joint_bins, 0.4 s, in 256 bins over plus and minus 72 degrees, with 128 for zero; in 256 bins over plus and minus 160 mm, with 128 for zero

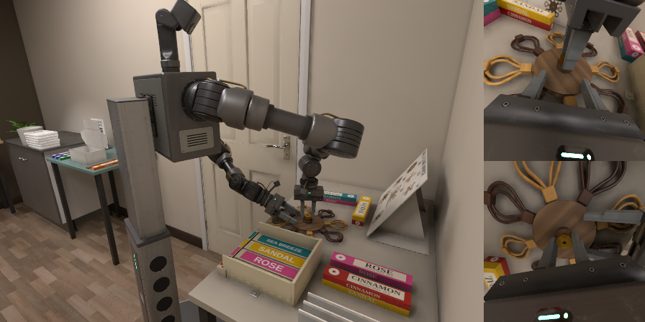R joints 69 43 -98 103 -71 -20 105, 440 -297 888, 0 0 -100, -69 72 0, 28. L joints 42 -8 -113 72 23 -32 -122, 413 -257 871, 50 -75 -43, -83 -56 0, 66. Torso joints 876. Base. Camera -301 -943 1423, 53 79 -30, 82 -56 -4

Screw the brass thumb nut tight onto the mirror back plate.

123 129 137 128 122 126 201 42 128 128 128 129 128 128 128 153 127 128 128 128
